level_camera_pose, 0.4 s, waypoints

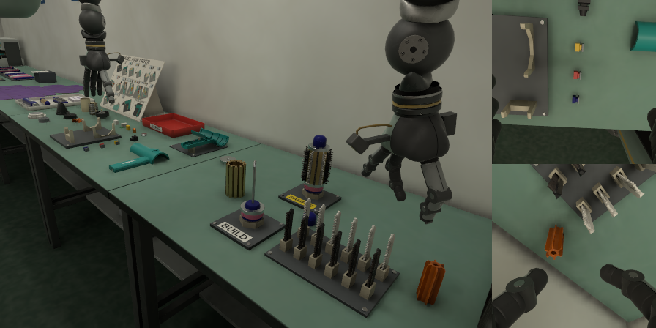R 269 231 441, 22 97 4, -15 0 99, 46, tips 0 -33 145, 23 102 129, 0 31 146, -23 102 129. L -489 220 1117, 0 100 0, 71 0 -70, 126, tips 0 76 145, 23 -74 147, 0 -74 147, -23 -74 147. Base. Camera 404, 2 38 93, 100 -4 0
R567558360522597504485500599046t500500500i500500500m500500500r500500500 L378555529500600500571500430126t500500500i500500500m500500500r500500500 B500500500

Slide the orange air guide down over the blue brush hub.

R577574353517598502488500599046
